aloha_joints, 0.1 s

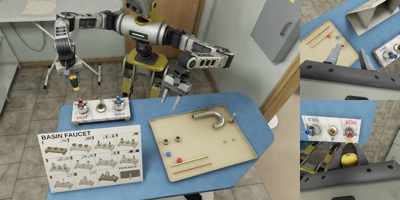R joints 112 23 -98 63 -73 99 -6, 541 -153 284, 1 0 -100, 72 -69 0, 31. L joints 106 67 -82 102 -90 84 22, 497 319 297, 46 -11 -88, -24 -97 0, 50. Torso joints 432. Base. Camera 1108 427 1040, -61 -20 -76, -36 93 5
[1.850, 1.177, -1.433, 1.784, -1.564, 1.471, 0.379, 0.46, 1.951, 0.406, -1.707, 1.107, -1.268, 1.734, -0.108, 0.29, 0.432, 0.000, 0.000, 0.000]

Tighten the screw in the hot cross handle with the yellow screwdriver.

[1.851, 1.174, -1.433, 1.779, -1.563, 1.471, 0.378, 0.46, 1.978, 0.400, -1.775, 1.108, -1.216, 1.695, 0.371, 0.20, 0.431, 0.000, 0.000, 0.000]
